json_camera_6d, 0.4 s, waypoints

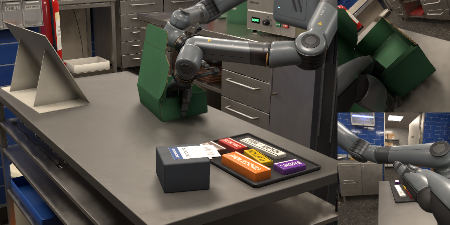R 160 -146 1813, 68 74 -1, 6 -6 -100, 28, tips 58 103 74, 33 142 97, 6 153 101, -22 144 97. L 43 -2 1788, 1 95 31, 33 30 -90, 5, tips 17 -37 123, 25 -58 124, 6 -59 123, -14 -59 120. Base. Camera 1404, -1 -95 -30
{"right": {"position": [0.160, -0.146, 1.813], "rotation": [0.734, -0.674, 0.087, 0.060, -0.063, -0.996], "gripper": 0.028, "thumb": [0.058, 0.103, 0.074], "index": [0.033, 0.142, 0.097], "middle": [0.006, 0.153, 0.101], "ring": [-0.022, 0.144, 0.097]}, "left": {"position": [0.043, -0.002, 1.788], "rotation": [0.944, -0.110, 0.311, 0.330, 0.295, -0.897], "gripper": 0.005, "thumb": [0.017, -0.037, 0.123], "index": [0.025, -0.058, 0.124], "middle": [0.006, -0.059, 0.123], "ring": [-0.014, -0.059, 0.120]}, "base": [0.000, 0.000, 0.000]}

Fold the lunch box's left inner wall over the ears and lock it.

{"right": {"position": [0.149, -0.117, 1.844], "rotation": [0.721, -0.691, 0.057, 0.043, -0.038, -0.998], "gripper": 0.027, "thumb": [0.058, 0.104, 0.074], "index": [0.033, 0.142, 0.097], "middle": [0.006, 0.153, 0.101], "ring": [-0.022, 0.144, 0.097]}, "left": {"position": [0.043, 0.009, 1.791], "rotation": [0.944, -0.104, 0.313, 0.330, 0.265, -0.906], "gripper": 0.000, "thumb": [0.018, -0.046, 0.120], "index": [0.024, -0.050, 0.121], "middle": [0.006, -0.058, 0.123], "ring": [-0.014, -0.058, 0.120]}, "base": [0.000, 0.000, 0.000]}
